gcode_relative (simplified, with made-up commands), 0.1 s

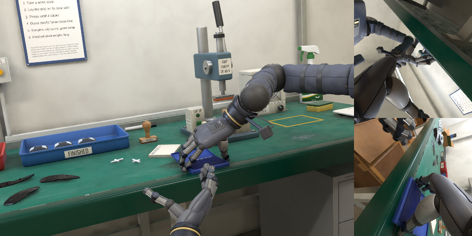R 516 23 760, 38 -33 -87, 70 71 3, 96, tips 13 -18 121, 20 109 123, 4 107 125, -12 102 122, -28 100 105. L 515 209 782, 70 -48 52, 56 83 0, 96, tips 15 24 116, 21 -118 117, 4 -118 118, -13 -119 114, -29 -115 94. Camera 174 891 1076, 42 -89 -20, -91 -41 -9

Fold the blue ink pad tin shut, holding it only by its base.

T2 G91 G1 X-0.9 Y-0.9 Z-2.1 A-0.6 B-0.5 C-0.3 S96.0
